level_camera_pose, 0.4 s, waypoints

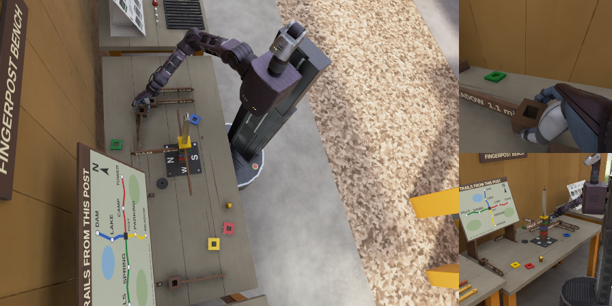R -219 1267 712, 3 82 -57, -100 0 -4, 43, tips 13 12 105, 20 68 105, 5 68 105, -8 34 50, -18 33 45. Base. Camera 1303, 19 91 36, 98 -20 0
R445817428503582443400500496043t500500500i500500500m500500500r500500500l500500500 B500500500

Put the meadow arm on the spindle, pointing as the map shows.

R445803427506586449401500488028t506547479i498473493m499475491r500501498l500501499
